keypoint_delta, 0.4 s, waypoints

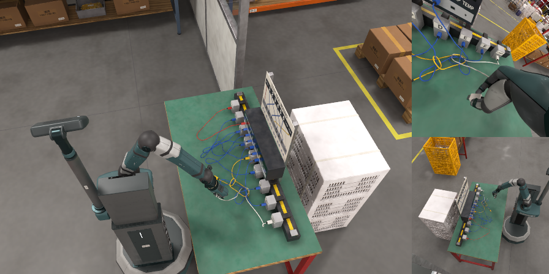R 34 1734 906, -22 97 14, 93 25 -28, 5, tips 16 32 124, 16 59 126, 7 45 63. Base. Camera 1874, -2 80 60, 100 2 0

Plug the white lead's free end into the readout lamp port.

R464498477610495547596484537t503519493i504480492m500500500 B500500500
